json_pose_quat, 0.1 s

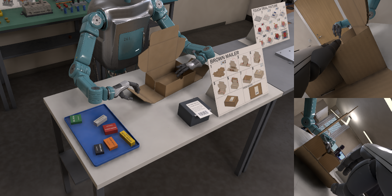R 532 -299 69, 23 65 -72, 0 74 67, 31, tips 15 24 124, 21 70 126, 4 70 125. L 510 112 5, -19 -44 -88, -17 90 -41, 29, tips 55 -104 74, 27 -143 97, 5 -153 102. Base. Camera 1388 -1044 905, -57 56 -60, 67 74 6
{"right": {"position": [0.532, -0.299, 0.069], "rotation": [0.106, 0.043, 0.927, 0.358], "gripper": 0.031, "thumb": [0.015, 0.024, 0.124], "index": [0.021, 0.070, 0.126], "middle": [0.004, 0.070, 0.125]}, "left": {"position": [0.510, 0.112, 0.005], "rotation": [0.113, 0.064, -0.967, 0.220], "gripper": 0.029, "thumb": [0.055, -0.104, 0.074], "index": [0.027, -0.143, 0.097], "middle": [0.005, -0.153, 0.102]}, "base": [0.000, 0.000, 0.000]}

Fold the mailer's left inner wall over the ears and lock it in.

{"right": {"position": [0.533, -0.298, 0.069], "rotation": [0.104, 0.043, 0.928, 0.356]}, "left": {"position": [0.508, 0.113, -0.006], "rotation": [0.124, 0.068, -0.966, 0.219], "gripper": 0.030, "thumb": [0.057, -0.103, 0.074], "middle": [0.004, -0.152, 0.102]}}
